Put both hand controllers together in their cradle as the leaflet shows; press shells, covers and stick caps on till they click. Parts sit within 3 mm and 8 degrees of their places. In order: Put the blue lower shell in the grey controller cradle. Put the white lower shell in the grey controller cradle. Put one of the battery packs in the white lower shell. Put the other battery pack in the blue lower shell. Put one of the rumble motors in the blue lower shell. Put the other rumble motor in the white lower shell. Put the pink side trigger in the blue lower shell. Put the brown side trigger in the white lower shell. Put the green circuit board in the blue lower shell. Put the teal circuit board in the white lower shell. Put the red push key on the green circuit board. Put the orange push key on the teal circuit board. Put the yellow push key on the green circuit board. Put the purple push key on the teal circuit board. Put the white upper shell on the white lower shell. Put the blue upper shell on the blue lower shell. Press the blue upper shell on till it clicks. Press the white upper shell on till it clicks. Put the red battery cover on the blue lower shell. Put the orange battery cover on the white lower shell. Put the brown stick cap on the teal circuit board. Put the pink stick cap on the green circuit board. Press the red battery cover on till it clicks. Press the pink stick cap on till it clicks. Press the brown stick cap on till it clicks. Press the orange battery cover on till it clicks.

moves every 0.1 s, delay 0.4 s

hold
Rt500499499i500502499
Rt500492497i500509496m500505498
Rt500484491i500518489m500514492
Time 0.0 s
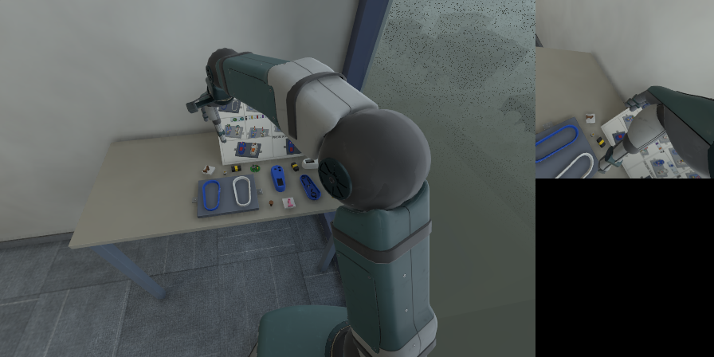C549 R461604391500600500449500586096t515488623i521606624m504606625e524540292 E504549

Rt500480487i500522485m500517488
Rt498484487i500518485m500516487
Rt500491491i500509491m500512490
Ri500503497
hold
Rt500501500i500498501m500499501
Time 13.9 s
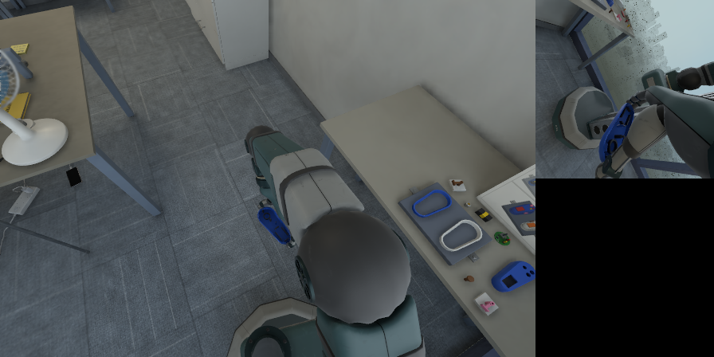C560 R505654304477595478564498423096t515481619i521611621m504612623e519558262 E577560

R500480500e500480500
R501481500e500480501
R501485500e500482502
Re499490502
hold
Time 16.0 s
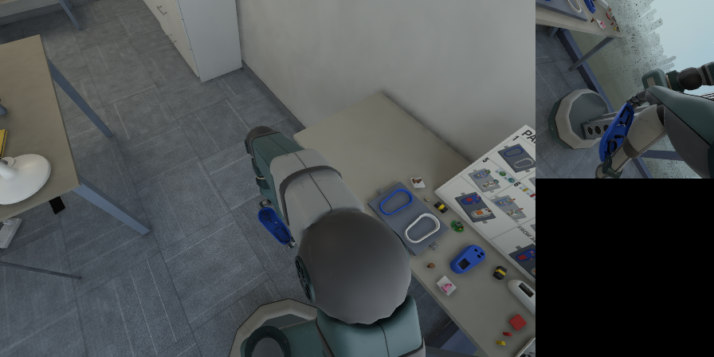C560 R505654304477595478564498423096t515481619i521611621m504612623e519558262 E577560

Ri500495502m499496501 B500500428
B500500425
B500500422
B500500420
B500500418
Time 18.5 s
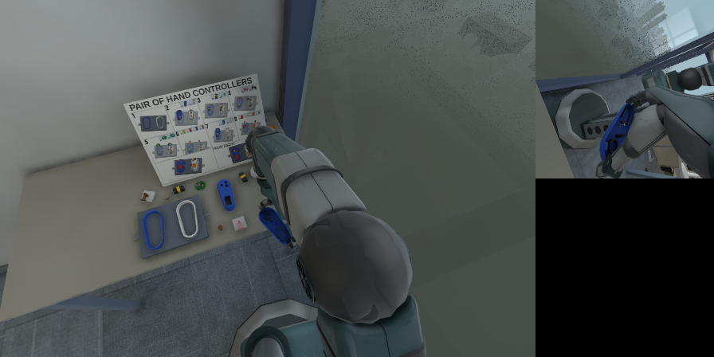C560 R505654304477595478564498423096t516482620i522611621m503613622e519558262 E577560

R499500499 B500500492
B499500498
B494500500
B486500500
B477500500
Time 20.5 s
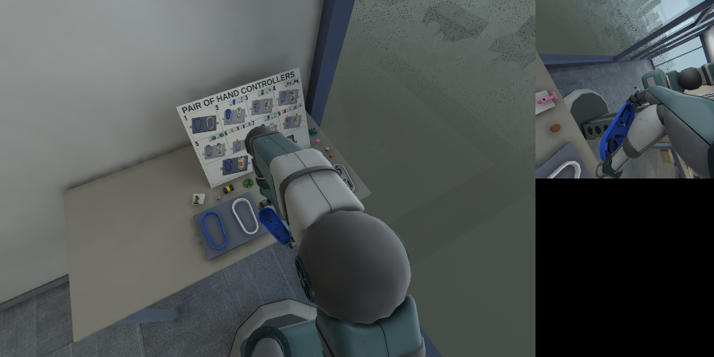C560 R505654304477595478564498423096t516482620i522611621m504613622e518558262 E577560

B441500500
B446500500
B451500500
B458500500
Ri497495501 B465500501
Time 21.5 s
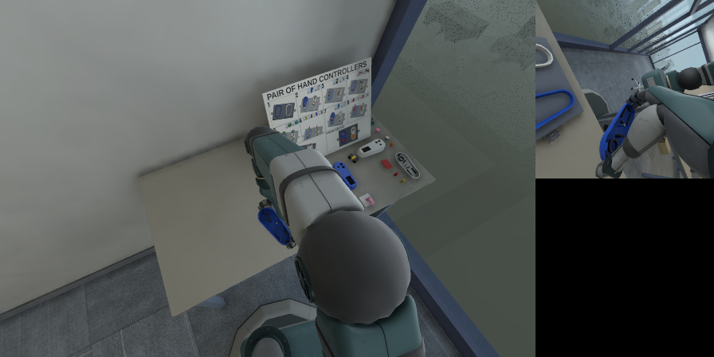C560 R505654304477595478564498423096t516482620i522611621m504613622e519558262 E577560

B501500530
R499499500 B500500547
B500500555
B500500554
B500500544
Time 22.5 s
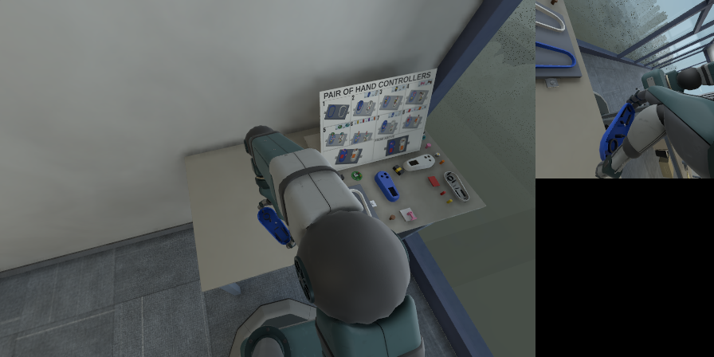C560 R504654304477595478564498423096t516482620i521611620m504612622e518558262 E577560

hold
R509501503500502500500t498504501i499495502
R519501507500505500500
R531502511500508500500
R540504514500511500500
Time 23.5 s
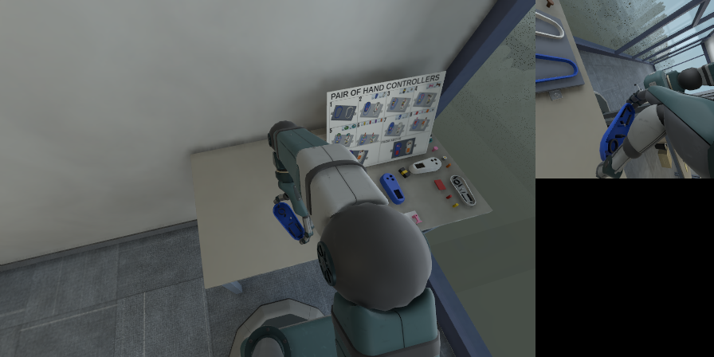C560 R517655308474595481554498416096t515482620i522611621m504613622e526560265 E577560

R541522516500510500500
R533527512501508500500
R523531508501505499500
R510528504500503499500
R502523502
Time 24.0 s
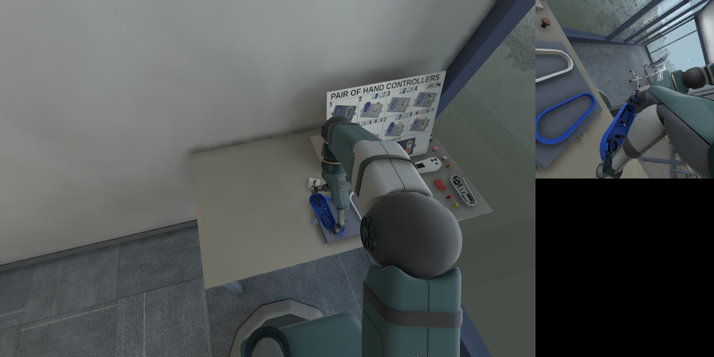C560 R545664319470594487533498406096t515482620i522611621m504613622e544572274 E577560

R499513501
hold
hold
hold
hold
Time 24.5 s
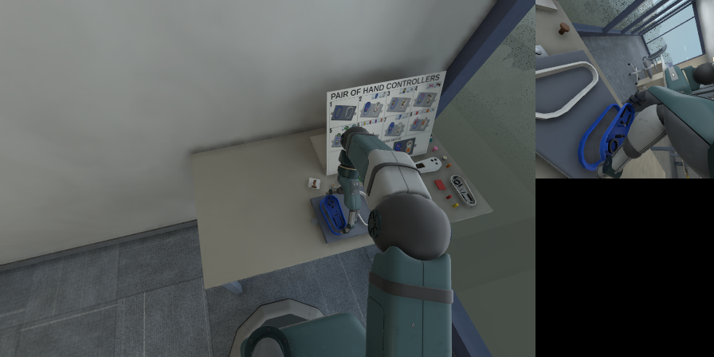C560 R554677322469594489526497403096t515482620i522611621m504613622e549582278 E577560

hold
R499500499
R499499499
hold
hold
Rt500504502m502495502
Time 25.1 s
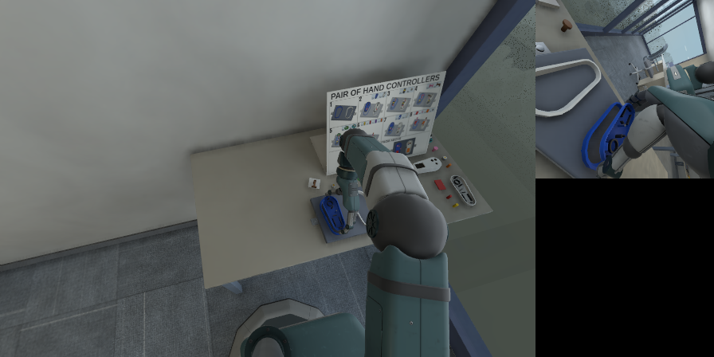C560 R554678322469595489526498403096t515482620i522611621m504613622e549583278 E577560

hold
R501504500
R502510501500499501500
R502512501
R501509500
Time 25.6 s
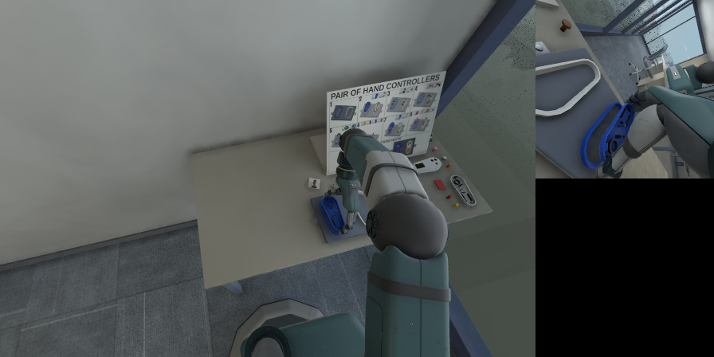C560 R553678322469595489526498404096t515481619i521610621m504612622e548582278 E577560

R501506499
R500504500
hold
R500502500
hold
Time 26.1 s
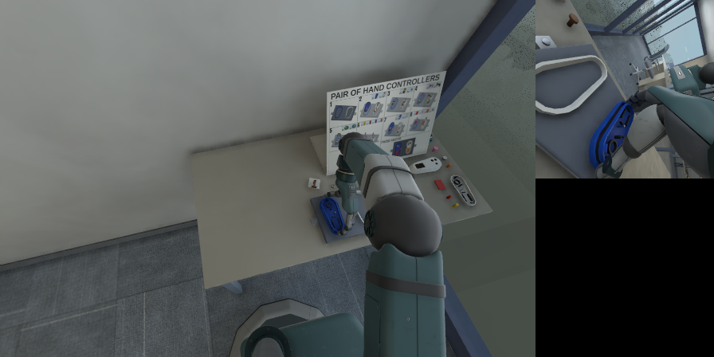C560 R554682322468594489527498404096t515480619i521610621m505611623e549585279 E577560

hold
Rt500503501i500498501m500498500
Rt501500500i501500500m500499500
Rt500498499i500502499m500502499
Rt499495497i500504497m501504497
hold
Rt500498498
Ri500502499
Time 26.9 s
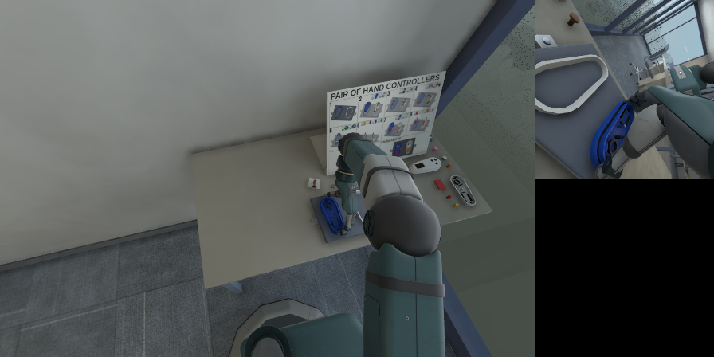C560 R554683322468594489527498404096t515480619i521611621m504612623e549586279 E577560

Ri500501500
Rt502500500
Rt500500501i500499501m499501499
Rt500501501
Ri500501500
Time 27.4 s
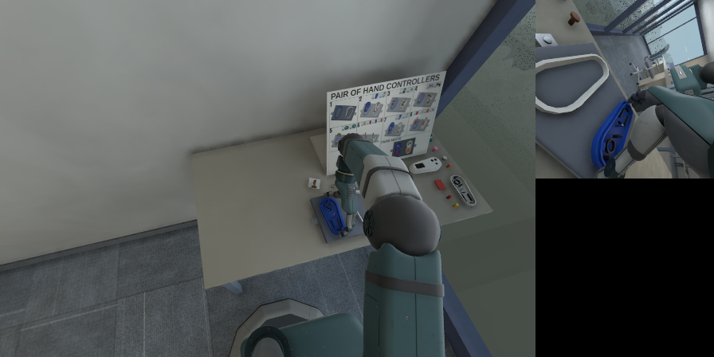C560 R554683322468594489527498404096t515475616i521616618m505616620e549586279 E577560

Ri500501500
R500494500
R500483499
R501477499503496504500t500501500
R502478499510488510500
R502481499515481514500t498497498i500504497m500503498
R502483499517477515500
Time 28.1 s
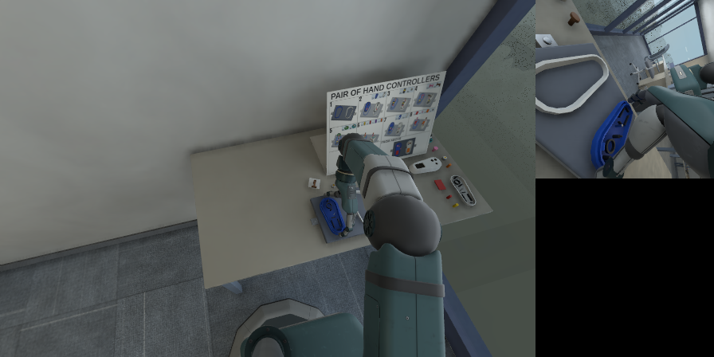C560 R554682322468594489527498404096t515476617i521616618m504617619e549586279 E577560

R501485501518474514500t500497498
R500487505518473513500t502499499m500501499
R500490508518472511500
R499494512518471509500
R498497514518470507500
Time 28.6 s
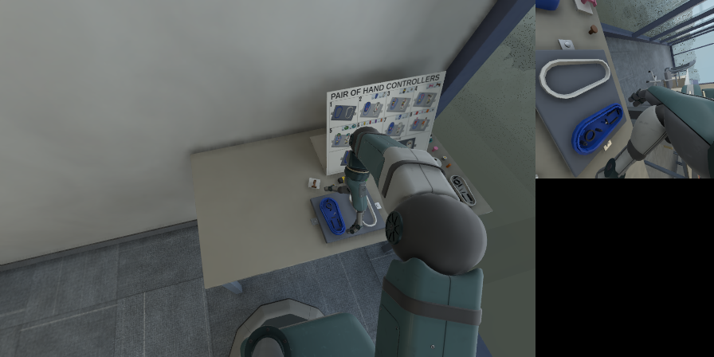C560 R554671322453588497548523415096t514475616i521619616m504619617e550570272 E577560

R498499514517469505500
R498501514516469503500
R498504514516469502500
R497505514516468500500
R497507512515468498500
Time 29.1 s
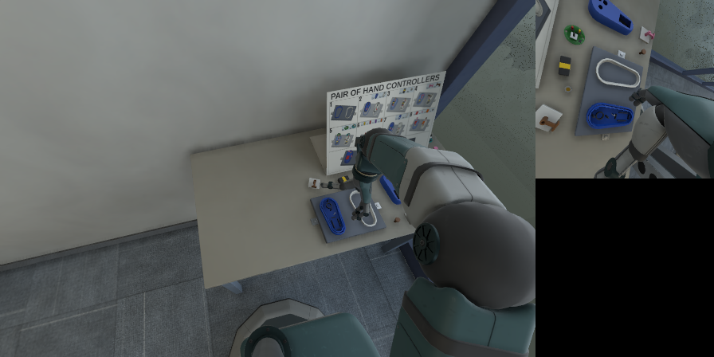C560 R553667327438578495574556463096t516474615i521620615m504620616e550559264 E577560

R497508511515468496500
R497509510515468495500
R497508509514469493500
R496508509513471492500
R496507507511475492500
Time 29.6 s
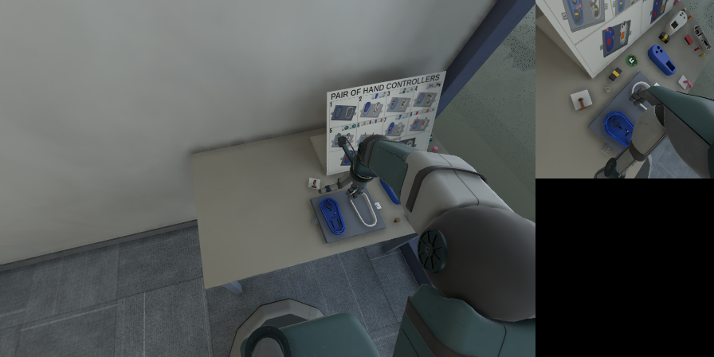C560 R552669334444580481576559528096t516474615i521620615m504620616e549557262 E577560

R497505505508481493500
R499502504505488496500
R500501501
R500501500501499500500
hold
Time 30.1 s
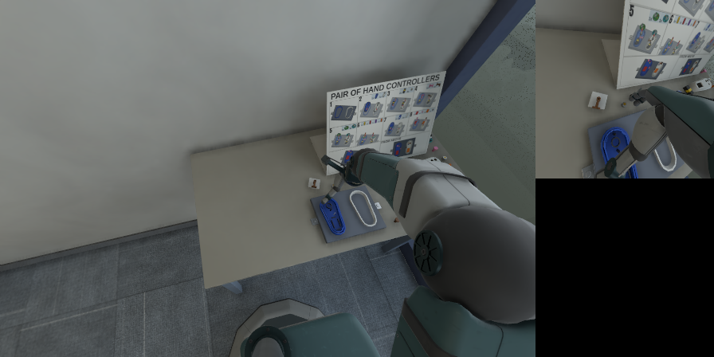C560 R551674339467591477551538577096t516474615i521620615m504620616e547556262 E577560

hold
B502500500
B507500500
B515500500
B524500500
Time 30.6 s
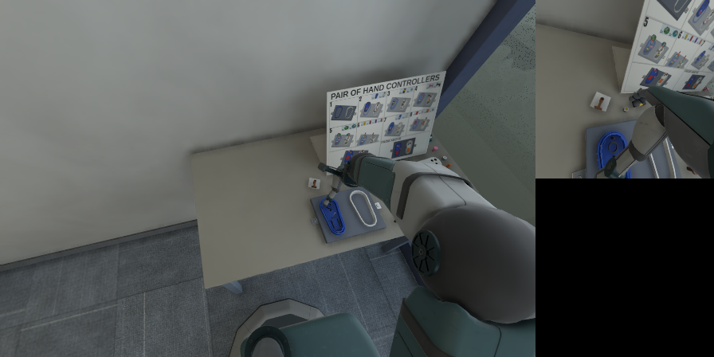C560 R551675340473594478544532584096t516474615i521620615m504620616e547556262 E577560

B533500500
B540500500
B546500500
B552500500
B557500501
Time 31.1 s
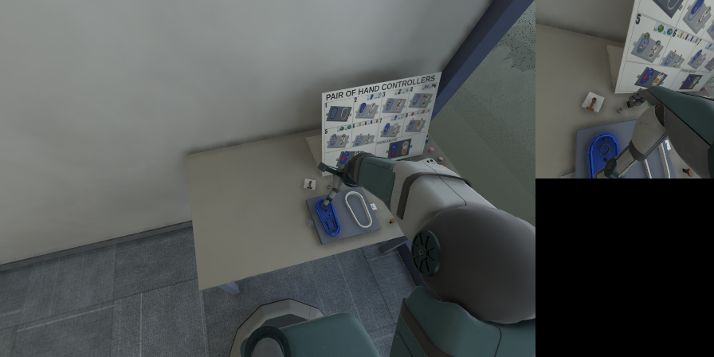C560 R552675340473594478544532584096t516474615i521620615m504620616e547556262 E577560

B562500501
B565500500
B568500500
B570500500
B571500500
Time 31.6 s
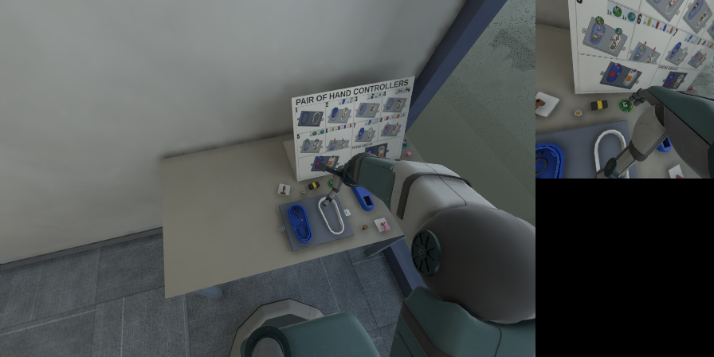C560 R551675340473594478544532584096t516474615i521620615m504620616e547556262 E577560

B571500500
B569500500
B567500500
B564500500
B560500500
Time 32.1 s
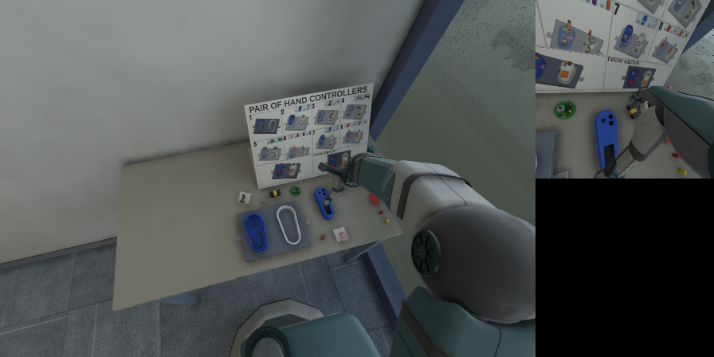C560 R551675340473594478544532584096t516474615i521620615m504620616e547556262 E577560

B555500500
B549500500
B542500500
B535500500
B528500500
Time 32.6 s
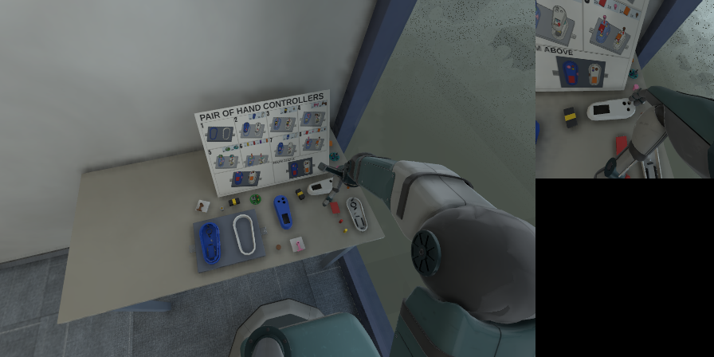C560 R551675340473594478544533584096t516474615i521620615m504620616e547556262 E577560

B520500500
B512500500
hold
hold
R498498493502495498500 B500500500
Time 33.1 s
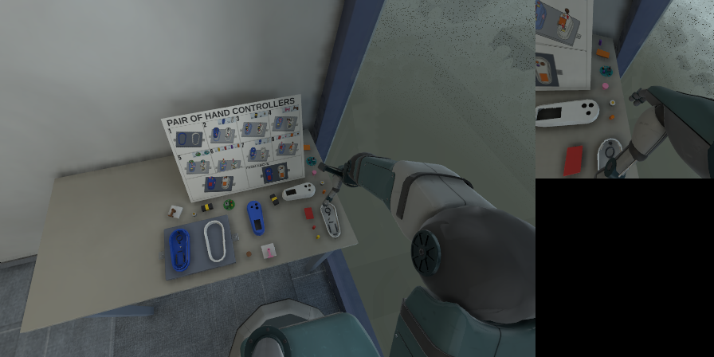C560 R551675340473594478544533584096t516474615i521620615m504620616e547556262 E577560

R497496486505489495500
R495493478508483492500
R492492471510478490500
R490495466511475487500
R491500465511475486500
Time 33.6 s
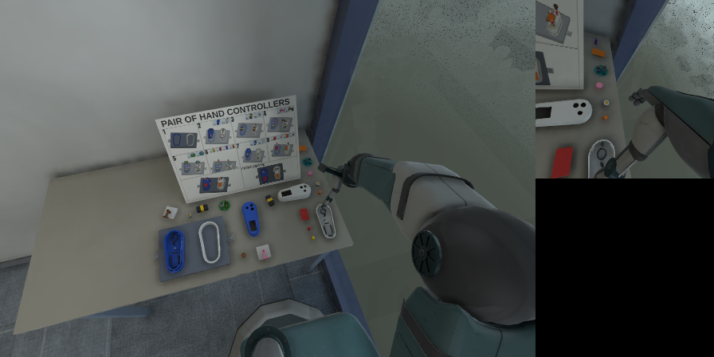C560 R551675339474594478542531585096t516474615i521620615m504620616e547555261 E577560

R492509471510476485500
R494517479509479486500
R496520489507485489500
R497517496505490493500
R499510499502495496500
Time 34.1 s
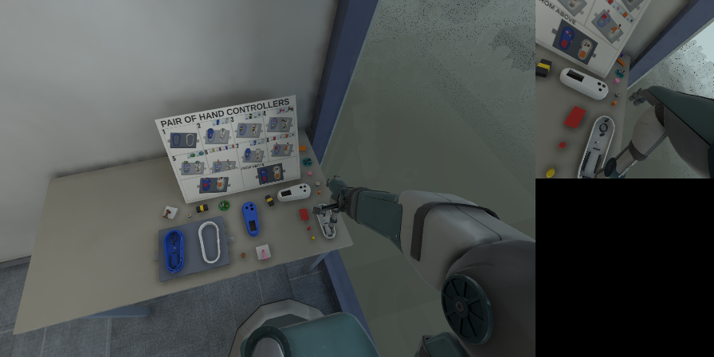C560 R548672324501600492508508599096t516474615i521620615m504620616e544545250 E577560

hold
R500500500
hold
R500501500t500503502i500497502m500498502
R500505500m500499500
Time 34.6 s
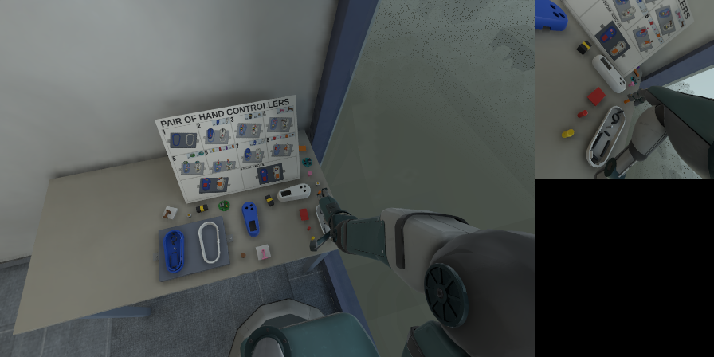C560 R547680319520598506483497598096t516474615i521620615m504620616e543547254 E577560

R500509500m500498501
R499511500t500502500i500498500
R500511500t499500500i501500500m500499501
R500510500t500501500i500498501m500501500
R500510500t500504502i500496502m500499500
R500507500t500499500i500501500m500500501
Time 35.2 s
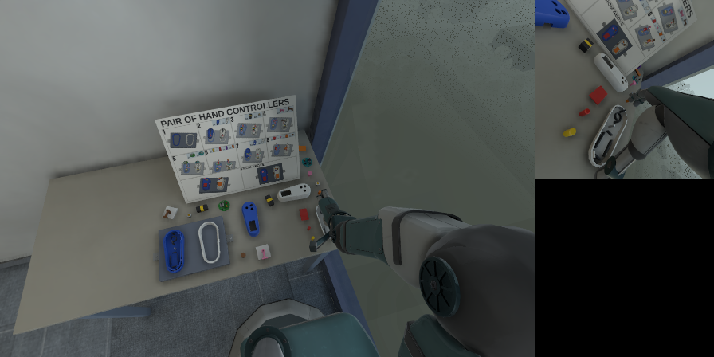C560 R547683319520598506483498598096t516476617i521617617m504618617e543550256 E577560

R500504500
hold
hold
Rt500502501i500494503m500494503
Rt500505503i500494504
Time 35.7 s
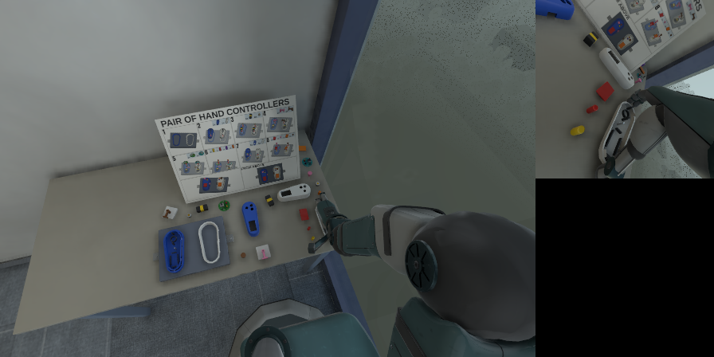C560 R547688319520598506483498598096t515479618i521615618m504618618e543553259 E577560

Ri500495503m500495503
Ri500497502m500496503
Rt500498499i500500499m500498502
Rt500502500i500496502m500499500
Rt500506502i500494503m500499499
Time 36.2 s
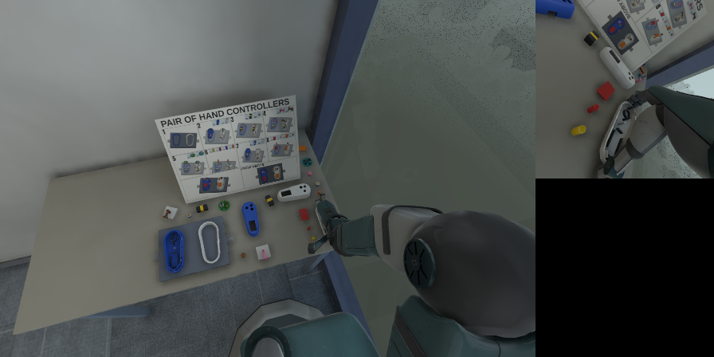C560 R547688319520598506483498598096t515479618i521613620m504613621e543553260 E577560

Rt500507502
Rt500508503i499492503m500496501
Ri499491503
hold
hold
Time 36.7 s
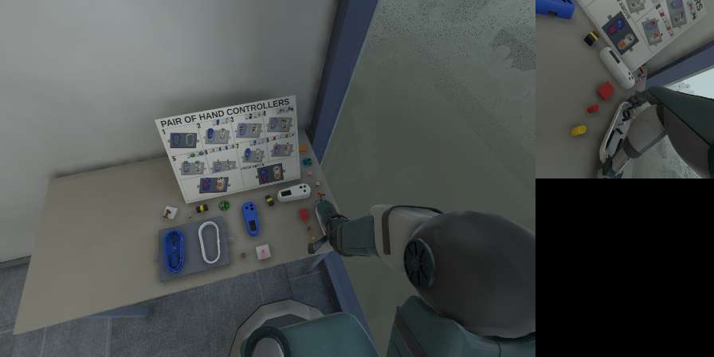C560 R547688319520598506483497598096t515480619i522612621m504612622e543553260 E577560

R500490499
R500478499
R500463500
R500454502
R498451510500499500500
R495456517
R490475515500497500500
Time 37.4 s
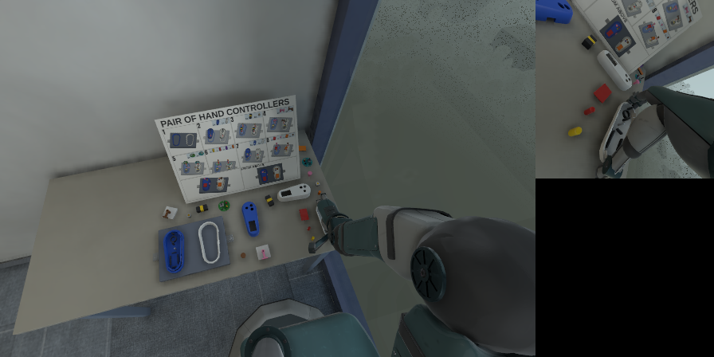C560 R547684319519598506483497598096t515480619i521611621m504611623e543550256 E577560

R485494507500496500500
R487503494
R492503484
R496501486500499500500
Rt499508502m501497501
